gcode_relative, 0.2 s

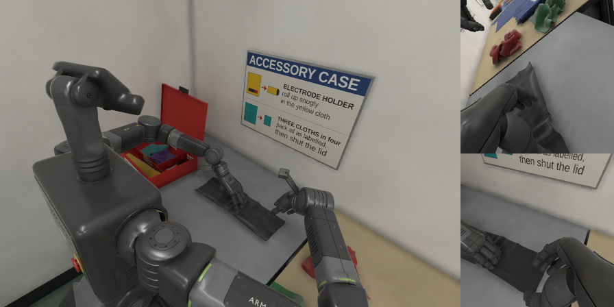R 428 -252 992, -18 52 -84, 98 12 -14, 40, tips 15 20 124, 21 74 126, 4 74 125, -13 75 122, -28 77 109. L 446 -30 843, 0 -1 -100, -1 100 -1, 94, tips 15 8 124, 21 -102 125, 4 -101 126, -13 -102 122, -28 -101 104. Base. Camera -89 -469 1559, 64 53 -55, 67 -74 5

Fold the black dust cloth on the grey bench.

T1 G91 G1 X0.0 Y0.0 Z0.0 A0.0 B0.0 C0.0 S39.5
T2 G91 G1 X-1.0 Y-0.7 Z-9.4 A-0.3 B0.2 C0.0 S94.1
